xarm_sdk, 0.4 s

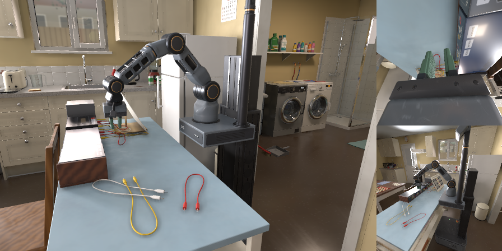R 556 36 166, 0 -16 -99, 100 -3 0, 22. Base. Camera 704 1126 472, -41 -87 -28, -90 43 1
arm.set_servo_cartesian([556.0, 35.8, 165.6, -180.0, 9.2, 88.5])
arm.set_gripper_position(202)
base.move(0.0, 0.0, 0.0)

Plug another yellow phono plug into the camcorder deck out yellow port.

arm.set_servo_cartesian([563.0, 149.7, 124.5, -180.3, 5.2, 88.8])
